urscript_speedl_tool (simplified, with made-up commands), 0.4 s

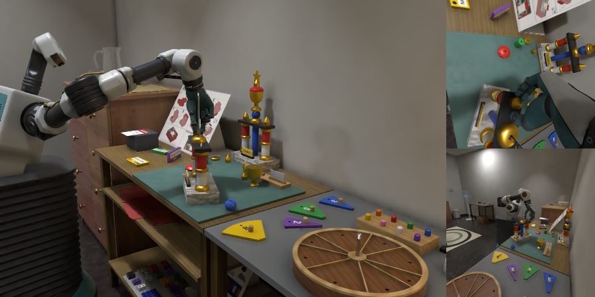R -84 286 1269, 6 93 -37, 24 35 91, 30, tips 15 24 124, 24 70 125, 7 69 125, -10 40 66, -22 39 60. Base. Camera 1210, 0 27 96, 100 0 0

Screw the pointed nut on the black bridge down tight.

speedl(in_tool([0.002, 0.000, -0.001, -0.27, -0.60, -1.62]), a=5)
rq_move(175)
set_thumb([0.000, 0.000, 0.000])
set_index([0.000, 0.000, 0.000])
set_middle([0.000, 0.000, 0.000])
set_ring([0.000, 0.000, 0.000])
set_little([0.000, 0.000, 0.000])
set_base([0.000, 0.000, 0.000])
